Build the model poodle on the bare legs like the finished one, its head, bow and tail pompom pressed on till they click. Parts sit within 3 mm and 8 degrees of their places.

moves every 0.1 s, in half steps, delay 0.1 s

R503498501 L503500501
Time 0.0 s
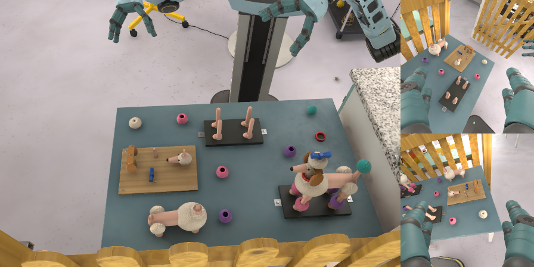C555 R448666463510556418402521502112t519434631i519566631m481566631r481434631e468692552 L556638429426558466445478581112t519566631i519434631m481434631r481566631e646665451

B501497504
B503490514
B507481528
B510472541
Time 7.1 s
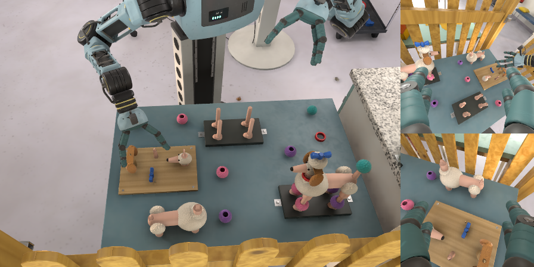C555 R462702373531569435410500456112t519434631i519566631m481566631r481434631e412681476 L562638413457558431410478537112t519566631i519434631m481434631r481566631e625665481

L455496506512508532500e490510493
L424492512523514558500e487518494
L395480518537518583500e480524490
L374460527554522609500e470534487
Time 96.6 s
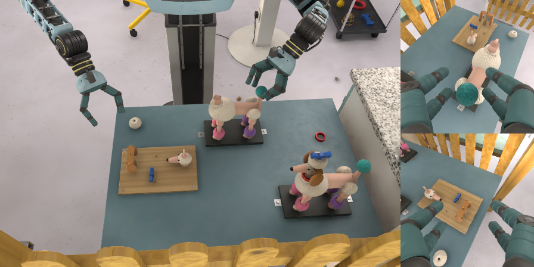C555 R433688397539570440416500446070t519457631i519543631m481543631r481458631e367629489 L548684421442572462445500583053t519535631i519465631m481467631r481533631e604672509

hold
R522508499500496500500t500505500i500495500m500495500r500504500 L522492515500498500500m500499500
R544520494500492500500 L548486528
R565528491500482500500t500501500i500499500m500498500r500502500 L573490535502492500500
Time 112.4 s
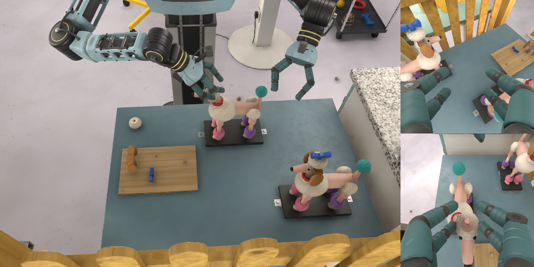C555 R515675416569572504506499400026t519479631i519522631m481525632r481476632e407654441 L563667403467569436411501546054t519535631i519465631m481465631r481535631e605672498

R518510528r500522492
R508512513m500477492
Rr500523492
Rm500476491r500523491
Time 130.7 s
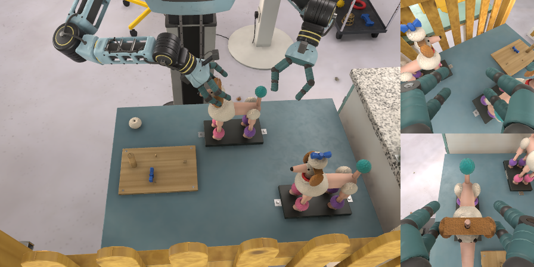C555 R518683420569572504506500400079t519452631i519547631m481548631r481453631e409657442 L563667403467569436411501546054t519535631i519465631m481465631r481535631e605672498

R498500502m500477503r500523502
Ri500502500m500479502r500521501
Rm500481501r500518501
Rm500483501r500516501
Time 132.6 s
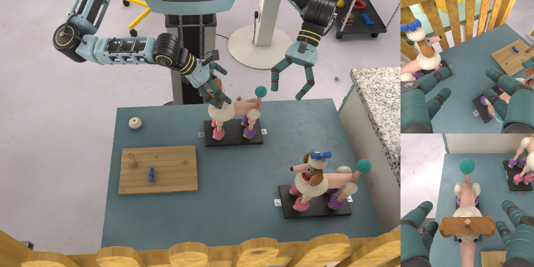C555 R518684420569572504506500400102t519441631i519559631m481556632r481443632e409658442 L563667403467569436411501546054t519535631i519465631m481465631r481535631e605672498

R472490500
R445482499500502500500
R415478499500506500500
R395480502500510500500t500507500i500494500m500495499r500505499
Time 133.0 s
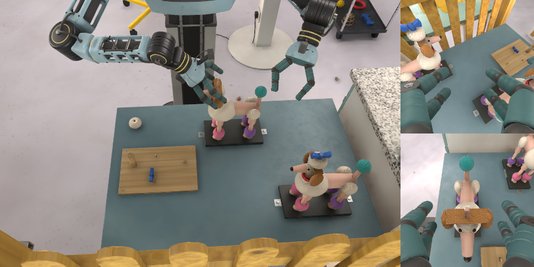C555 R515682420569572504505500400102t519441631i519559631m481558631r481441631e406657443 L564667403467569436411501546054t519535631i519465631m481465631r481535631e605672498

R382492505500520500500t500513500i500488500m500489499r500511499e397472564
R378504510500528500500t500512500i500488500m500489500r500511500
R377522512500536500500t500512500i500488500m500488500r500512500
R377536514500542500500t500505500i500495500m500495500r500506500
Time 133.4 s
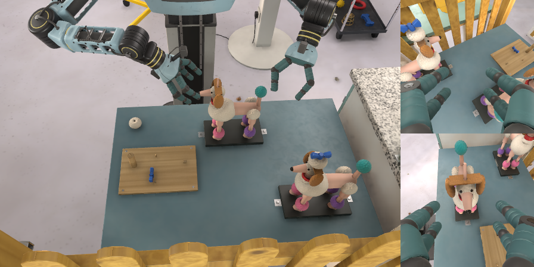C555 R494681420570572495493500400080t519453631i519549631m481549631r481451631e390653453 L563667403467569436411501546054t519535631i519465631m481465631r481535631e605672498

R380550512502546500500t500505500i500495500m500495500r500505500
R384558507502546502500t500501500i500499500m500499500r500501500
R387566503500546502500t500510499i500484499m500485499r500515499
R391572502500546502500t500501500i500497500m500497500r500503500
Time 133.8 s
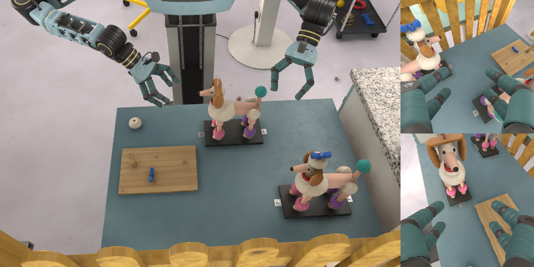C555 R474689421566571477467500406069t519458631i519544631m481544631r481456631e374646471 L563667403467569436411501546054t519535631i519465631m481465631r481535631e605672498

R394578508500546500500t500511499i500483498m500483498r500517498
R397582515500546500500t500496500i500504500m500504500r500496500
R402588525500544502500
R411590532500542502500t500494501
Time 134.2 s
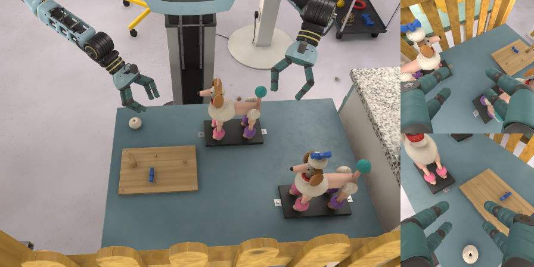C555 R456703422558571460443500418054t519464631i519534631m481534631r481466631e368637485 L563667403467569436411501546054t519535631i519465631m481465631r481535631e605672498

R428592538500536500500
R447590539500528500500
R468580530500518500500
R484568516
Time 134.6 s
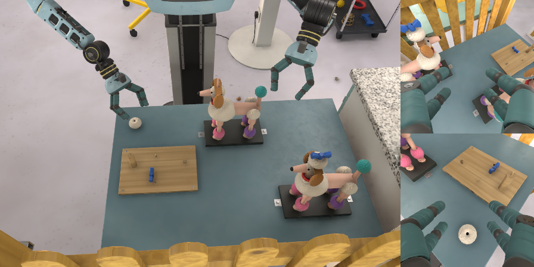C555 R444718427548572450428500431065t519460631i519540631m481540631r481460631e367634490 L563667403467569436411501546054t519535631i519465631m481465631r481535631e605672498

R493544507
hold
hold
R500502502
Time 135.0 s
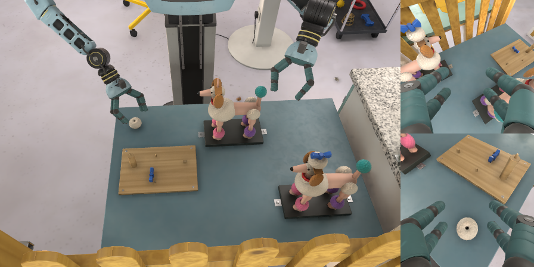C555 R443725428547572448426500433065t519460631i519540631m481541631r481459631e367638489 L563667403467569436411501546054t519535631i519465631m481465631r481535631e605672498

hold
hold
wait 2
Re499506510
hold
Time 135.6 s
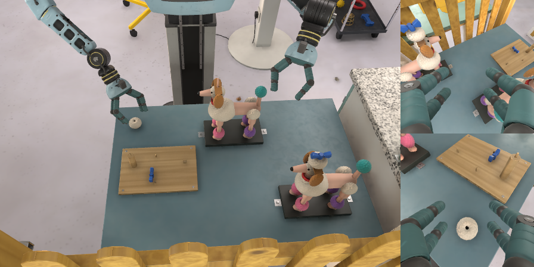C555 R443725428547572448426500433065t519460631i519540631m481541631r481459631e367638489 L563667403467569436411501546054t519535631i519465631m481465631r481535631e605672498

Re501514520
Re501516522
Re502520528
R498498500e502522532
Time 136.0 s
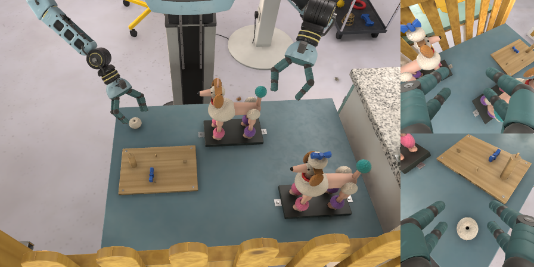C555 R443725428547572449426500433065t519460631i519540631m481541631r481459631e367640492 L563667403467569436411501546054t519535631i519465631m481465631r481535631e605672498

R498498500500502500500e505528538
Re508536547
Re513544555
Re518550564
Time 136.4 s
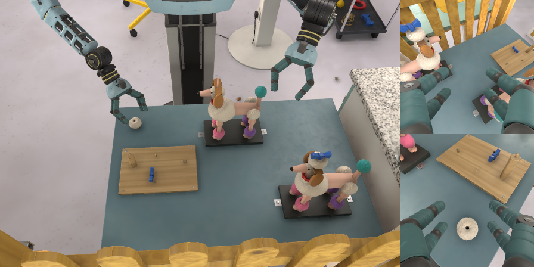C555 R443725428547572449426501433065t519460631i519540631m481541631r481459631e368644497 L563667403467569436411501546054t519535631i519465631m481465631r481535631e605672498

Re525556571
R498500502e536566578
R498500502e551574584
Re568582588
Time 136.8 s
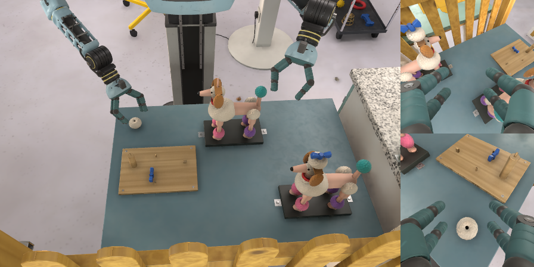C555 R443725428547572449426501433065t519460631i519540631m481541631r481459631e372653508 L563667403467569436411501546054t519535631i519465631m481465631r481535631e605672498

Re586588590
Re593584579
hold
hold
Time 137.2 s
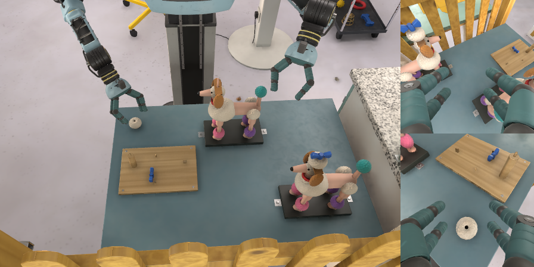C555 R443725428547572449426501433065t519460631i519540631m481541631r481459631e384667523 L563667403467569436411501546054t519535631i519465631m481465631r481535631e605672498

hold
hold
hold
hold
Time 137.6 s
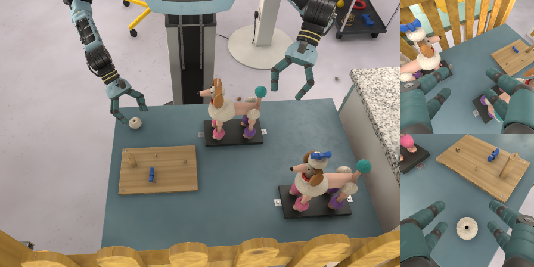C555 R443725428547572449426500433065t519460631i519540631m481541631r481459631e388670525 L563667403467569436411501546054t519535631i519465631m481465631r481535631e605672498

R502526502
R502552502
R502566502498498500500
R503562504
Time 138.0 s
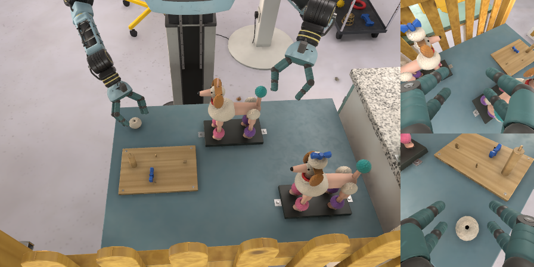C555 R443730428547572448426500433065t519460631i519540631m481541631r481459631e389671525 L563667403467569436411501546054t519535631i519465631m481465631r481535631e605672498

R500542502
hold
hold
R500500502t500505500i500494500m500494500r500506500
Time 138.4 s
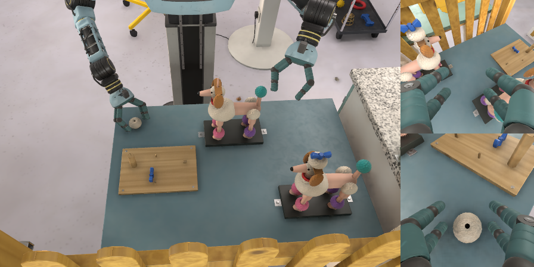C555 R443737428547571448426500432065t519460631i519540631m481541631r481459631e390673524 L563667403467569436411501546054t519535631i519465631m481465631r481535631e605672498

Rt500511500i500488500m500488500r500512500
Rt500511499i500488500m500488500r500512500
Rt500505499i500492499m500492499r500508499
Rt500520495i500470491m500470491r500530491
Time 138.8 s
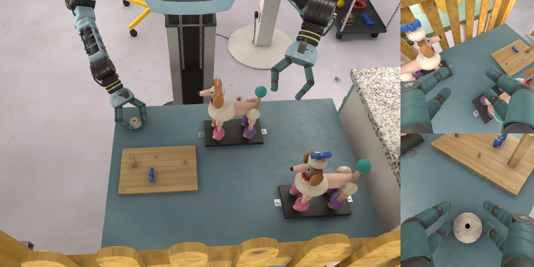C555 R444737428547572448426500432045t519470631i519530631m481531631r481469631e390673524 L563667403467569436411501546054t519535631i519465631m481465631r481535631e605672498

Rt500507499i500490498m500490498r500510498
Rt500519494i500473489m500468488r500532488
Rt500492503i500513504m500498501r500502501
Rt500491503
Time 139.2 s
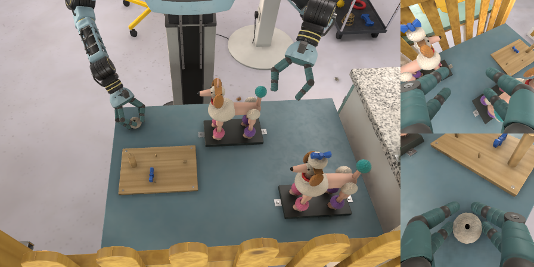C555 R444737428547572448426500432008t519485627i519509625m481528631r481472631e390673524 L563667403467569436411501546054t519535631i519465631m481465631r481535631e605672498

hold
Ri500509502m500496500
Rr500504500
Rm500495499r500505499
Rm500495499
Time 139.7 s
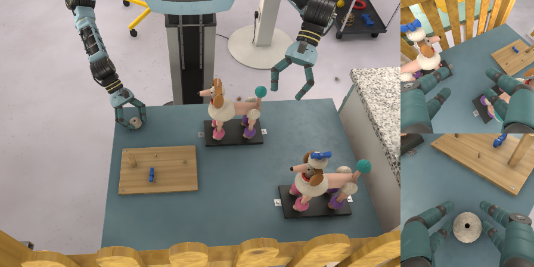C555 R444737428547572448426500432037t519473631i519526631m481529632r481470632e390673524 L563667403467569436411501546054t519535631i519465631m481465631r481535631e605672498

Rr500506499
Rm500494499r500506499
hold
Rm500493499r500507499
R500500502m500493498r500507498
Rr500508498
Rm500492498
Rr500508498
Rm500491498r500508498
Rr500509498
R502484500
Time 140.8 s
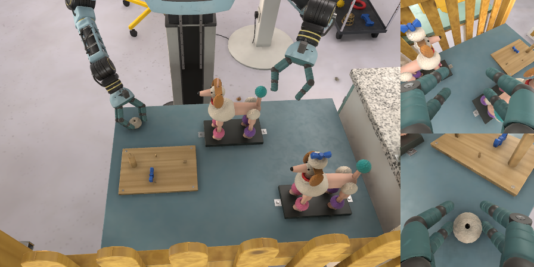C555 R444737428547572448426500432038t519473631i519527631m481529631r481471631e390673524 L563667403467569436411501546054t519535631i519465631m481465631r481535631e605672498

R504458499m500490498
R507428491r500510498
R513402478500498500500
R523390461500496500500m500489498
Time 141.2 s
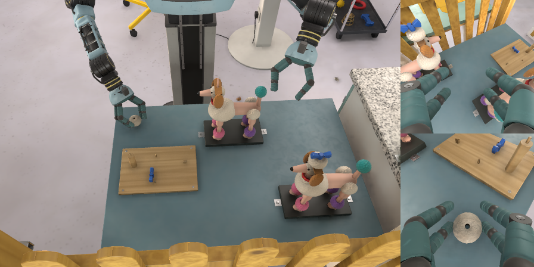C555 R444732428547572448426500432038t519473631i519527631m481529631r481471631e390673524 L563667403467569436411501546054t519535631i519465631m481465631r481535631e605672498

R534386449500494500500r500511498
R549390445500494500500
R562396450500494500500m500488498
R577400456500494500500r500512498
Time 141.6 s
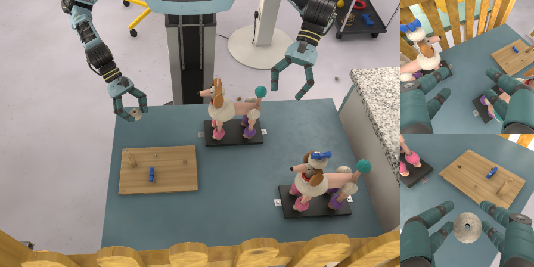C555 R449713420548572450428500430038t519473631i519527631m481529631r481471631e389675516 L563667403467569436411501546054t519535631i519465631m481465631r481535631e605672498

R586404463500492500500
R593408470498492500500
R600412479498492498500m500487497r500513498
R605416488500492498500
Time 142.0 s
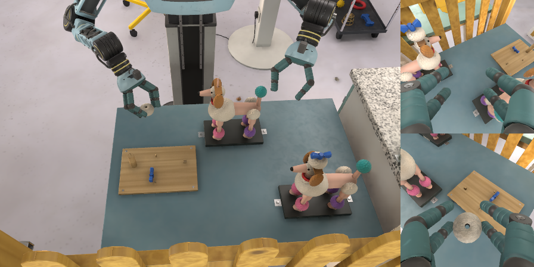C555 R461699413549572452430500428038t519473631i519527631m481529631r481471631e393682498 L563667403467569436411501546054t519535631i519465631m481465631r481535631e605672498

R606418496500492498500r500513497
R607418504500492500500m500486497
R608418510500492500500r500514497
R607420518500492498500
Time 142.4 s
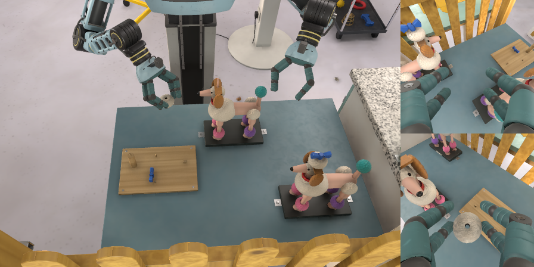C555 R481684411552572454434500425038t519473631i519527631m481529631r481472632e405686479 L563667403467569436411501546054t519535631i519465631m481465631r481535631e605672498

R606420524500490498500
R603418531498490498500m500485497
R601420535m500485496r500515496
R597428534500494498500
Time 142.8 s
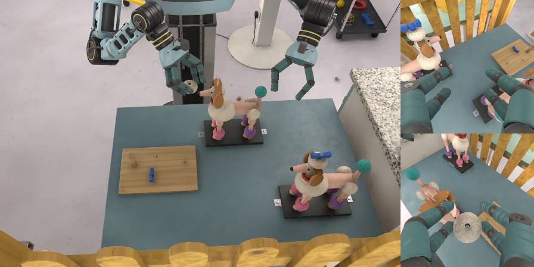C555 R497673414553572456437500423038t519473631i519527631m481529631r481472632e421685463 L563667403467569436411501546054t519535631i519465631m481465631r481535631e605672498

R590444525500494500500m500484496
R573466517
R547492508
R525508505r500516496
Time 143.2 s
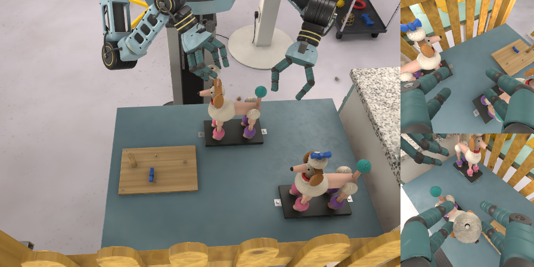C555 R515661418555572458439499420038t519473631i519527631m481528631r481472631e437680454 L564667403467569436411501546054t519535631i519465631m481465631r481535631e605672498

hold
Rm500483496
R498502502500500498500r500516495
hold
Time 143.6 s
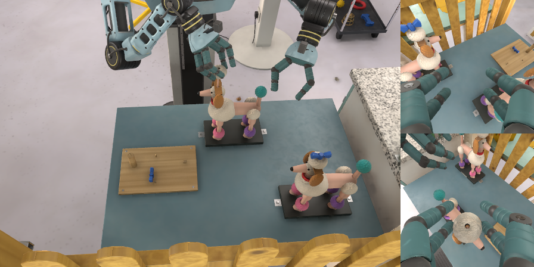C555 R518662419555572458440499420038t519473631i519527631m481528631r481472631e439680454 L563667403467569436411501546054t519535631i519465631m481465631r481535631e605672498

Rm500483495r500517495
hold
Rm500482495
R496504503
R496508501
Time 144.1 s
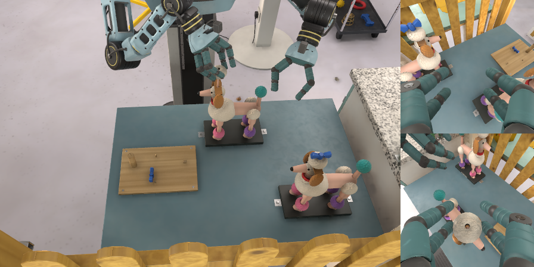C555 R518662419555572458440500420038t519473631i519527631m481528631r481472631e439680454 L563667403467569436411501546054t519535631i519465631m481465631r481535631e605672498

R496510501m500482495r500518495
R496510503500500498500
R496512503m500481495
R496512503
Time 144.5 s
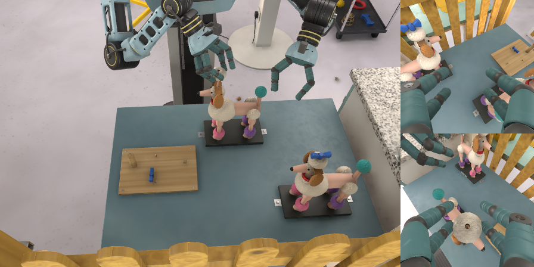C555 R518664418556572458440500420038t519473631i519527631m481528631r481472631e438681455 L563667403467569436411501546054t519535631i519465631m481465631r481535631e605672498

R496512503
R498512502r500519495
R498512502m500480495
R498514502
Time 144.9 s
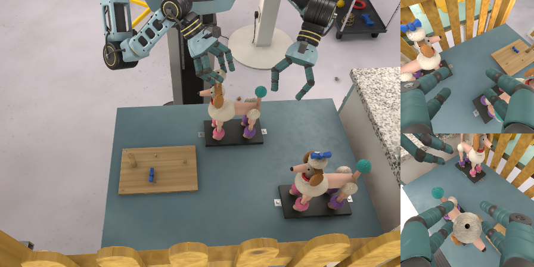C555 R518666419556571458440500420038t519473631i519527631m481528631r481472631e436682456 L563667403467569436411501546054t519535631i519465631m481465631r481535631e605672498

R498514502
R498512502
R498512502m500480494r500520495
R498512502
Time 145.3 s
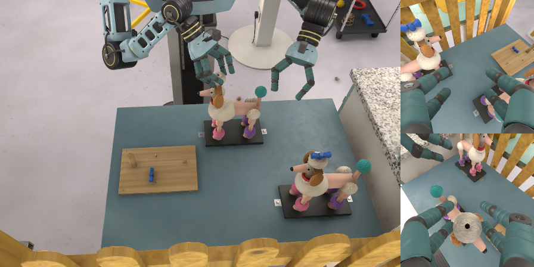C555 R518669418556571458440500420038t519473631i519527631m481528631r481472631e435683458 L563667403467569436411501546054t519535631i519465631m481465631r481535631e605672498

R496512503m500479494
R496512503
R496512503
R498514502r500521495
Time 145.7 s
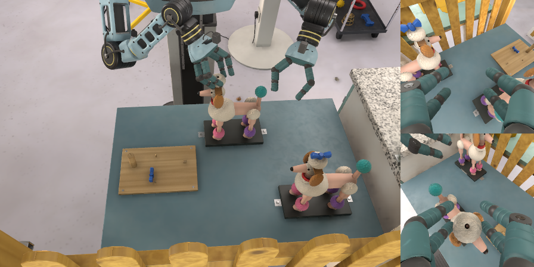C555 R518671419556571458440500420038t519473631i519527631m481528631r481472631e434684459 L563667403467569436411501546054t519535631i519465631m481465631r481535631e605672498

R498514502m500479494
R498512502t500494500i500506500m500484495r500515496
Rt500486500i500514500m500493498r500506498
Rm500496498r500504498
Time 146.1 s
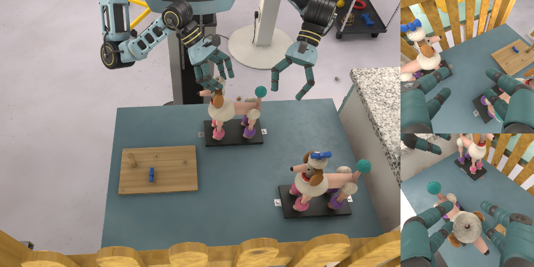C555 R518673419556571458440500420043t519470631i519529631m481528631r481471631e433685460 L563667403467569436411501546054t519535631i519465631m481465631r481535631e605672498

Rm500498498r500502498
Rm500500499r500501499
Rm500502500r500499500
Rm500504500r500497500
Rm500505501r500495500
